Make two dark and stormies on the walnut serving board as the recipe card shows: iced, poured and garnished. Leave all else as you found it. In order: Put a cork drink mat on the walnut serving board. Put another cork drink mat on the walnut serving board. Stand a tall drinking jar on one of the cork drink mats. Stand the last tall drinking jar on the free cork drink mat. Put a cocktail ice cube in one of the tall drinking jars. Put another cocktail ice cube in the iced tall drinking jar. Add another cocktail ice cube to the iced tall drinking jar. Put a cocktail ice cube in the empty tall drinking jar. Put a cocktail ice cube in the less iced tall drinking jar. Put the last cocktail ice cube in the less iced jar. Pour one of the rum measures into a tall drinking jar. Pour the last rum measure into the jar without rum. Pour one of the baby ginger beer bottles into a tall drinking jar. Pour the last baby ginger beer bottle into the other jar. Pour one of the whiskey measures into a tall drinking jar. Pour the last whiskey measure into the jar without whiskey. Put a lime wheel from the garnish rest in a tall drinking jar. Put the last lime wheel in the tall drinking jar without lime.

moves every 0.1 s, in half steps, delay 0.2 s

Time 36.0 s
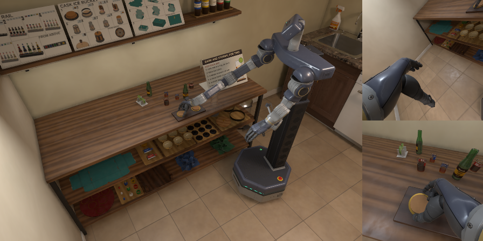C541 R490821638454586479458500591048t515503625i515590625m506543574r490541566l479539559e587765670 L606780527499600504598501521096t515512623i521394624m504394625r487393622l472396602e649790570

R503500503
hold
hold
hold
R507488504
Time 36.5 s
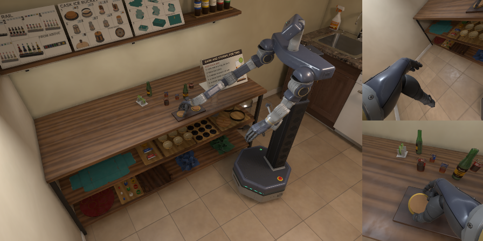C541 R490821638454586479458500591048t515503625i515590625m506543574r490540566l479539559e587765671 L606780527499600504598501521096t515512623i521394624m504394625r487393622l472396602e649790570

R513476507
R520466511
R524458511e506504530
R523460509
R519470508
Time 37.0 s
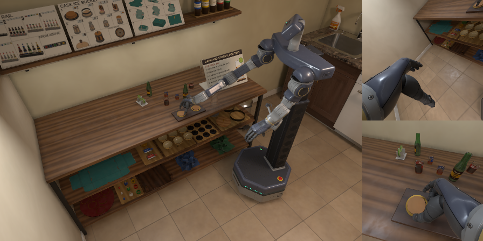C541 R493815639454586479459500591048t515503625i515590625m506543574r490540566l479539559e588766674 L606780527499600504598501521096t515512623i521394624m504394625r487393622l472396602e649790570

R511484505
R503492503
hold
hold
hold
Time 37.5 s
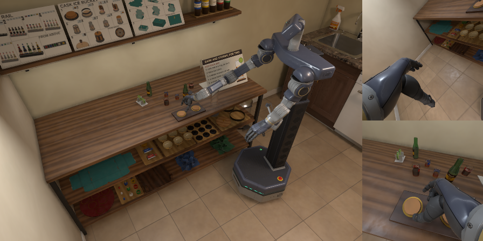C541 R496810641454586479458500591048t515503625i515590625m506543574r490540566l479539559e590767679 L606780527499600504598501521096t515512623i521394624m504394625r487393622l472396602e649790570

Rt500499500i501502500m500500504
Rt500494500i504508500m499502520
Rt500488500i506510501m498522542
Rt500487499i506510500m500555546
Rt500490498i505507499m501554530
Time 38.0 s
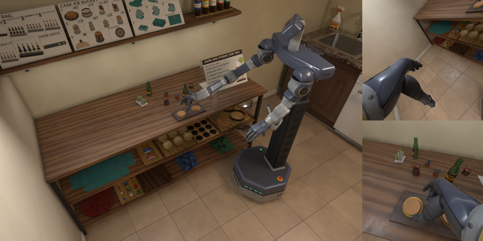C541 R496810641454586479459500591054t515500625i517595626m506543586r490540566l479539559e590767679 L606780527499600504598501521096t515512623i521394624m504394625r487393622l472396602e649790570

Ri503505499m502542510
Ri502503499m501519500
hold
hold
R514490503503494497500t500510502i500494501m500497500
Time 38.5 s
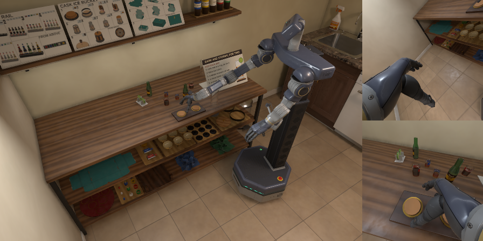C541 R496810641454586479459500591096t515488623i523605625m506604626r490540566l479539559e590767679 L606780527499600504598501521096t515512623i521394624m504394625r487393622l472396602e649790570

R529478506508488493500t500511502i500487501m500488500
R554464514510486490500i500491501
R575456521511484488500t500505500i500496500m500491499e525516546
R586454529513482488500t500504500i500498500e530518552
R591456534513480487500m500499500e536518551
